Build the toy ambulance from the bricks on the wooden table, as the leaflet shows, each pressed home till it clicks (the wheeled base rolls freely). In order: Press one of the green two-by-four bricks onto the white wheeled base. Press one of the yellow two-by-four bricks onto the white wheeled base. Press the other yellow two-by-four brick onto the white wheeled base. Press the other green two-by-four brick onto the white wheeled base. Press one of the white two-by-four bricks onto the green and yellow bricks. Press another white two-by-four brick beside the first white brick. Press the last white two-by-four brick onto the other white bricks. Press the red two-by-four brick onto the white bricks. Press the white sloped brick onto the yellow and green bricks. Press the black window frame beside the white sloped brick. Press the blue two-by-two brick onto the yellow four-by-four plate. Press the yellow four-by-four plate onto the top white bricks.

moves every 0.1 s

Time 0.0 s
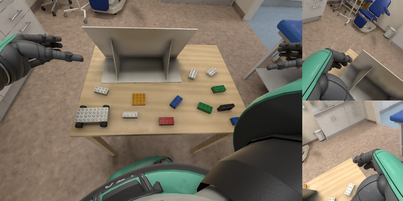C560 R605566329440556558566493575096t515488623i521606624m504606625r487607622l472604602e591587217 L453559319564546561573487433096t515512623i521394624m504394625r487393622l472396602e421598218 E477552

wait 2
Li501500500r500511501l500502501
Li502500500m501500500r500542494l502524507
Lm502500500r502564467l506554496
Lr503552448l507562468
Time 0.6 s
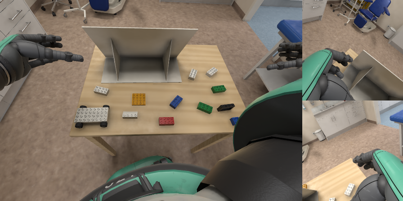C560 R605566329440556558566493575096t515488623i521606624m504606625r487607622l472604602e591587217 L453559319564546561573487433096t515512623i523395624m505394625r488436615l474421609e421598218 E477552

Li501500500r502525456l504539454
Ll502512462
hold
Li500502501r500499495l501500494
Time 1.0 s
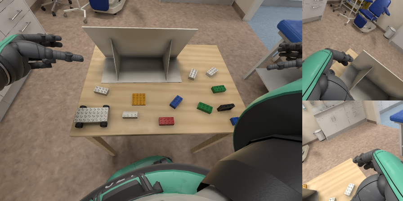C560 R605566329440556558566493575096t515488623i521606624m504606625r487607622l472604602e591587217 L453559319564546561573487433096t515512623i524395624m506394625r490461571l479461562e421598218 E477552

L502493504497500500500t500494501i500508501m500506500
L506484511493500499500t500489501m500512500l500500499
L511473519489500499500t500492501
L514464525485500499500t500494500i500504500m500505500
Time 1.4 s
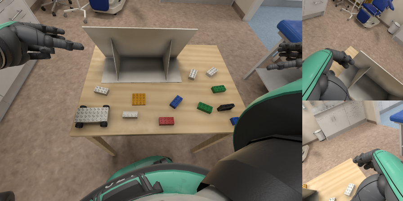C560 R605566329440556558566493575096t515488623i521606624m504606625r487607622l472604602e591588217 L455553323565550557573480435085t515503624i524403625m506404625r490460567l479461560e421593234 E477552

L516458527483500498500t500496501i500502500r500500499e498447578
L517455528482500498500t500489501i500506501m500504500r500500497l500500498e491432568
L516454529481500498500t500497500i500501500m500501500r500500499l501500500e490423555
L515453529482500497500t500494500i500502500m500504500r500500499l500500499e496420543
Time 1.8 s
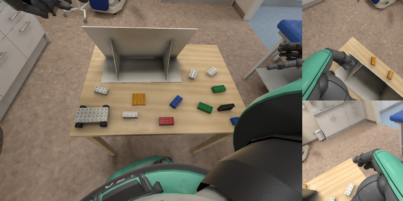C560 R605566329440556558566493575096t515488623i521606624m504606625r487607622l472604602e591587217 L462535335567561542572461443073t515495625i523407626m506407625r490460565l479461559e419566263 E477552

L515456528483500496500t500505499i500499499m500499500r500500501l500500501e501423531
L515460527484500496500e505427522
L513465524486499497500e509434514
L511470522489499497500e512443508
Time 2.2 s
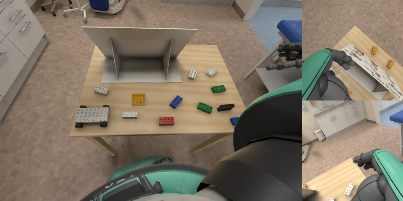C560 R605566329440556558566493575096t515488623i521606624m504606625r487607622l472604602e591588217 L469519345570566526570444455078t515499624i524407625m506406625r490460566l478461559e421535273 E477552

L510477519492500497500e514455504
L508485516493500497500e514464502
L505491511496500498500e510479500
Le503491500
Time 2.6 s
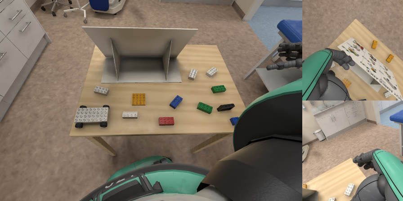C560 R605566329440556558566493575096t515488623i521606624m504606625r487607622l472604602e591588217 L472512352573566519567437461079t515500624i524406625m506406625r490460566l478461559e427519275 E477552

L500499501
hold
L500499500
hold
Ri501500500r500489501l500498501
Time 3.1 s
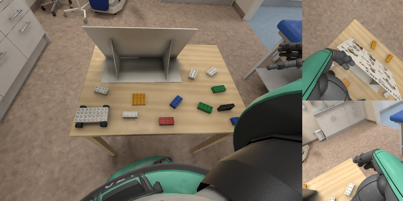C560 R605566329440556558566493575096t515488623i521606624m504606625r487607622l472604602e591587217 L473511352573566519567437461079t515500624i524406625m506406625r490460566l478461559e427519274 E477552

Ri502500500m501500500r500458494l502476507
Rm502500500r502436467l506446496
Rm502500500r503448447l507438468
Ri501500500r502475456l504461454
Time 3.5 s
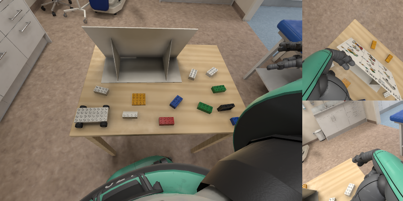C560 R605566329440556558566493575096t515488623i523606624m506606625r489543592l477551599e591587217 L473511352573566519567437461079t515500624i524406625m506406625r490460566l478461559e427519274 E477552

Rl502488462
hold
Ri500498501r500501495l501500494
R500502501498496498500t500506501i500492501m500494500
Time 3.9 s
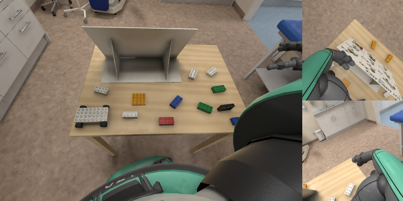C560 R605566329440556558566493575096t515488623i524605624m506606625r490539570l479539561e591587217 L473511352573566519567437461079t515500624i524406625m506406625r490460566l478461559e427519274 E477552

R500506504496489495500t500511501m500488500l500500499
R500509506495485493500t500508501
R500510506494484492500t500506500i500496500m500495500
R499510506495484492500t500504501i500498500m500499500r500500499
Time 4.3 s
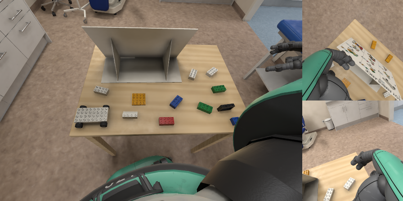C560 R605570331436565541550494587083t515498624i524597625m506595625r490540567l479539560e599584221 L473511352573566519567437461079t515500624i524406625m506406625r490460566l478461559e426519274 E477552

R499510505495484491500t500511501i500494501m500496500r500500497l500500498
R498510505496484491500t500503500i500499500m500499500r500500499l501500500
R498510506496484491500t500506500i500497500m500496500r500500499l500500499
R499510506497485490500t500495499i500501499m500501500r500500501l500500501
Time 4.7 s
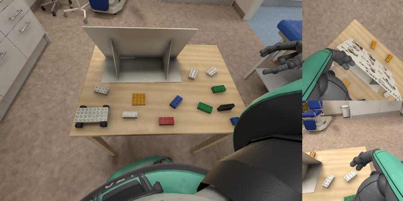C560 R604575332438575522527495596074t515504625i524593626m506593625r490540565l479539559e607579227 L473511352573566519567437461079t515500624i524406625m506406625r490460566l478461559e427519275 E477552

R499510505498485490500
R498510505498484490500
R498510505499484490500i500501500
R498511505499484490500
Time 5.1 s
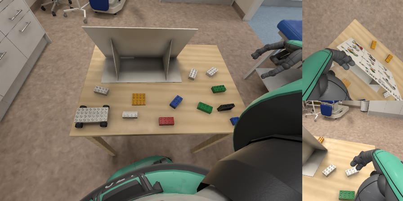C560 R604580334446584506503495600078t515500624i524594625m506594625r490540566l478539559e613575233 L473511352573566519567437461079t515500624i524406625m506406625r490460566l478461559e427519275 E477552

R498510505500484490500
R497510505501484490500
R497510505502485491500
R498511504502485491500
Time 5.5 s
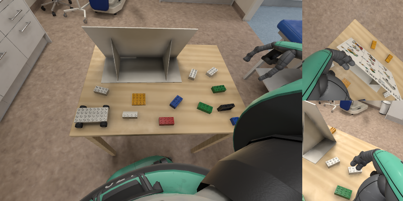C560 R603584336457590496481495598079t515500624i524594625m506594625r490540566l478539559e616573239 L473511352573566519567437461079t515500624i524406625m506406625r490460566l478461559e427519274 E477552

R498510504502484490500
R498510504503484490500
R497511504504484491500e506492508
R497511503504484491500
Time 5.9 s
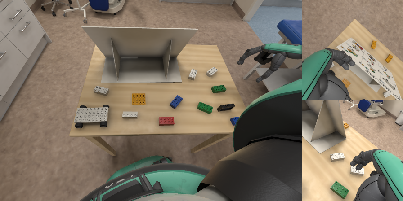C560 R603589337474596491455496589079t515500624i524594625m506594625r490540566l478539559e618570243 L473511352573566519567437461079t515500624i524406625m506406625r490460566l478461559e427519274 E477552

R497511503504484491500
R498510503505485492500
R498511503506485492500
R498511503507484492500
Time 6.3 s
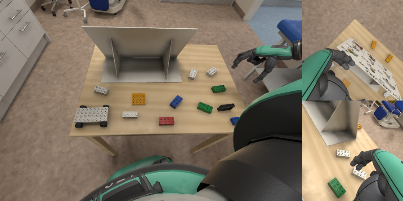C560 R603594339488599494435497576079t515500624i524594625m506594625r490540566l478539559e619568246 L473511352573566519567437461079t515500624i524406625m506406625r490460566l478461559e427519274 E477552

R498511503507484493500
R498510503507484493500
R498511503507484493500
R498511502508484494500
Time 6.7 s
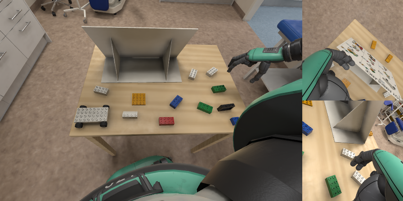C560 R602598340498600501421498561079t515500624i524594625m506594625r490540566l478539559e620568247 L473511352573566519567437461079t515500624i524406625m506406625r490460566l478461559e427519274 E477552

R498511502508484495500
R499511502508484495500
R499512502509484495500
R499512502509485496500
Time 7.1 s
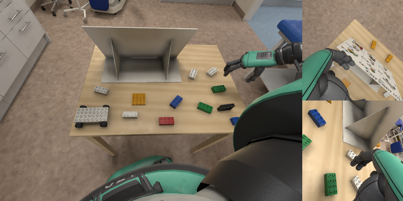C560 R602604342505599516407499537079t515500624i524594625m506594625r490540566l478539559e619570248 L473511352573566519567437461079t515500624i524406625m506406625r490460566l478461559e427519274 E477552

R499511502509485497500
R499511502509484497500e499501500
R499512502510484498500e499501501
R500511503510484499500
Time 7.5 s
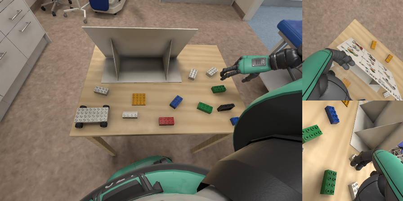C560 R601609344503595530401499514079t515500624i524594625m506594625r490540566l478539559e618571248 L473511352573566519567437461079t515500624i524406625m506406625r490460566l478461559e427519274 E477552

R500511503510484499500
R500512503510484499500
R500512503510484500500
R500511503508487500500
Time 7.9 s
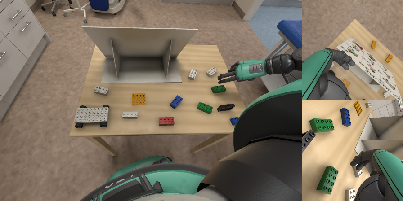C560 R601614346495590544400499490079t515500624i524594625m506594625r490540566l478539559e617573249 L473511352573566519567437461079t515500624i524406625m506406625r490460566l478461559e427519274 E477552

R500511504505491500500
R500508503502495500500
hold
hold
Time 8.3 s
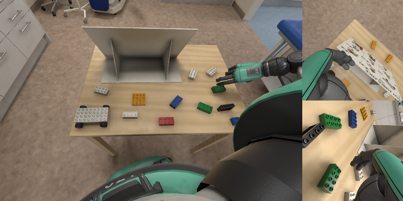C560 R601618347491588547402500482079t515500624i524594625m506594625r490540566l478539559e616574251 L473511352573566519567437461079t515500624i524406625m506406625r490460566l478461559e427519274 E477552

hold
hold
R497507500
R495515499
R495520498501499500500
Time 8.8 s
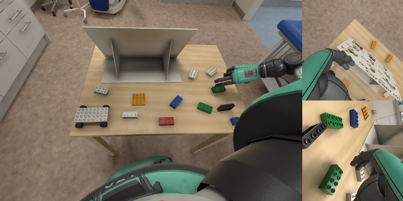C560 R600620347491588547402500482079t515500624i524594625m506594625r490540566l478539559e615575251 L473511352573566519567437461079t515500624i524406625m506406625r490460566l478461559e427519275 E477552

R495521498
R497520499500499500500
R499517499t500504500i500496500m500497500
R500513499t500506500i500494500m500495500
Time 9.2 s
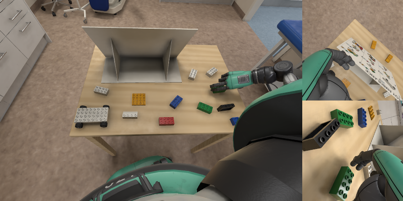C560 R598629346490588547402500480078t515501624i524593625m506593625r490540566l478539559e614577251 L473511352573566519567437461079t515500624i524406625m506406625r490460566l478461559e427519274 E477552

R500509500t500506500
R500505500t500506500i500494500m500495500
Rt500505500i500494500m500495500
Rt500505500i500494500m500495500
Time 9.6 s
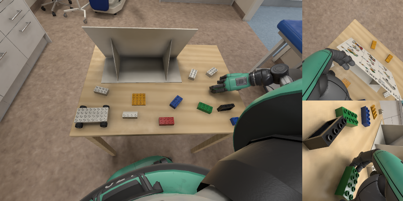C560 R598632347490587548402500480063t515508624i524586625m506587625r490540566l478539559e613578252 L473511352573566519567437461079t515500624i524406625m506406625r490460566l478461559e427519274 E477552

Rt500505500i500495500m500495500
Rt500500501i500500501m500495500
Rt500507500i500497500m500498499
Rt501519499i499492500m500493499r500500498l501500498
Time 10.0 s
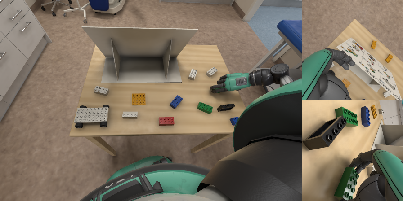C560 R598632346490587548402500480060t515508625i524584626m506584625r490540566l478539559e613578251 L473511352573566519567437461079t515500624i524406625m506406625r490460566l478461559e427519275 E477552

Rt502530495i499486498m500489497r500500497
Rt502531494i499485498m500487497l501501497
R500497500i499484498m500485497r500500497
R500493500r500500497l501500498
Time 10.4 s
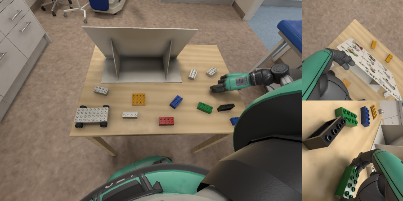C560 R598631347490587548402500480058t515511624i524583625m506584625r490540562l479540556e613578251 L473511352573566519567437461079t515500624i524406625m506406625r490460566l478461559e426519274 E477552

R500487499l500500498
R499483499r500500497l500500498
R499482500e505493498
R500484500r500501497l500501498
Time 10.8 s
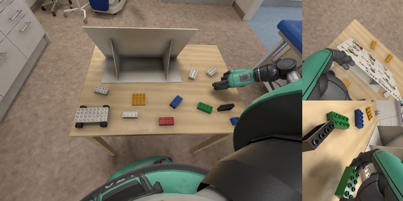C560 R598624346491587548402500480058t515511624i524583625m506584625r490540559l479540554e615576251 L473511352573566519567437461079t515500624i524406625m506406625r490460566l478461559e427519275 E477552

R500490500
hold
Rr500501498l500501498
hold
R498500499500499500500
R489499496500496500500r500502499
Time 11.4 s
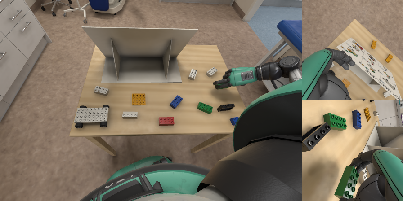C560 R598623346490587547402500480058t515511624i524583625m506584625r490542556l478542551e615576251 L473511352573566519567437461079t515500624i524406625m506406625r490460566l478461559e426519274 E477552

R477498493500493500500
R466498490500490500500
R458498488500487500500
R453498486500485500500
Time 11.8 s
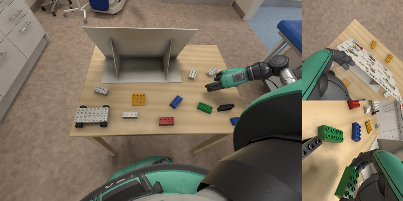C560 R584622342484587546406500466058t515511624i524583625m506584625r490543556l478542551e615576250 L473511352573566519567437461079t515500624i524406625m506406625r490460566l478461559e427519275 E477552

R452498485500485501500e501499504
R451498485500485501500
R451498485500485500500
R451497485500485500500
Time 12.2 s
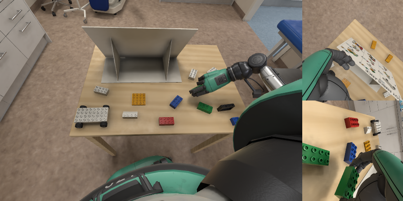C560 R563621336474587541416501446058t515511624i524583625m506584625r490543556l478542551e615576253 L473511352573566519567437461079t515500624i524406625m506406625r490460566l478461559e427519274 E477552

R451497485499485501500
R451497486499485501500
R451498486500484500500
R452498486500485500500
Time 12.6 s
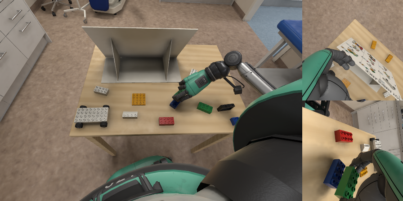C560 R541620329466588534430501429058t515511624i524583625m506584625r490543556l478542551e614576262 L473511352573566519567437461079t515500624i524406625m506406625r490460566l478461559e427519274 E477552

R451497486500485501500
R451497486500485501500
R451498486500485500500
R451498486500485500500
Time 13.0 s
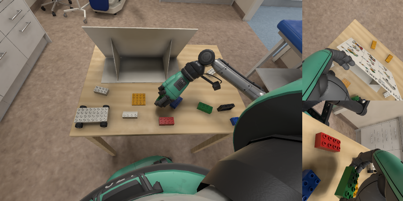C560 R520619323460588526447501415058t515511624i524583625m506584625r490543556l478542551e607580274 L473511352573566519567437461079t515500624i524406625m506406625r490460566l478461559e427519274 E477552

R450497486499485501500
R450497486499485501500
R450498486500485500500
R450497486500485500500
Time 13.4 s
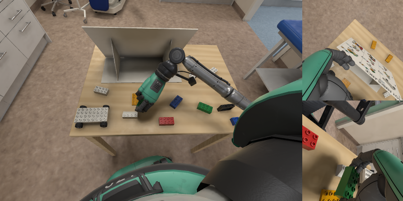C560 R499619316455588516468500405058t515511624i524583625m506584625r490543556l478542551e591587286 L473511352573566519567437461079t515500624i524406625m506406625r490460566l478461559e427519274 E477552

R451497486500485501500
R452498487500485501500
R454498488500486500500
R460499489500488500500
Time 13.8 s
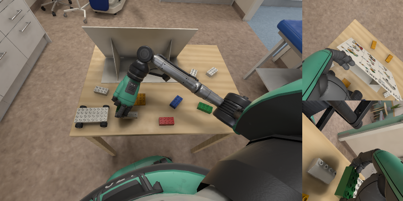C560 R480618311453588506487500401058t515511624i524583625m506584625r490543556l478542551e571590294 L473511352573566519567437461079t515500624i524406625m506406625r490460566l478461559e427519274 E477552

R465500490500490500500
R471502492500492500500
R477502493500493500500
R484503495500496501500
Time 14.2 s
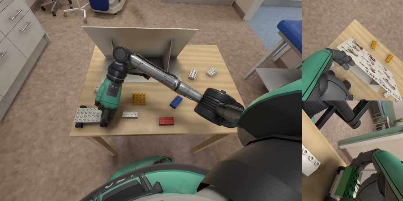C560 R465618306453588499503500400058t515511624i524583625m506584625r490543556l478542551e557590298 L473511352573566519567437461079t515500624i524406625m506406625r490460566l478461559e427519274 E477552

R489503497500498501500
R495502498
hold
hold
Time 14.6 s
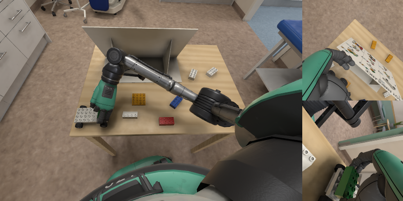C560 R462619305452588498505500400058t515511624i524583625m506584625r490543556l478542551e554590298 L473511352573566519567437461079t515500624i524406625m506406625r490460566l478461559e427519274 E477552

R500500500
hold
R498503500
R497506501501500501500
hold
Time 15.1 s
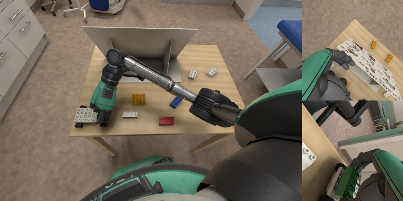C560 R461621306452587498505501400058t515511624i524583625m506584625r490543556l478542551e554590297 L473511352573566519567437461079t515500624i524406625m506406625r490460566l478461559e427519274 E477552

hold
R500500500
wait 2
R500500499
R500501499
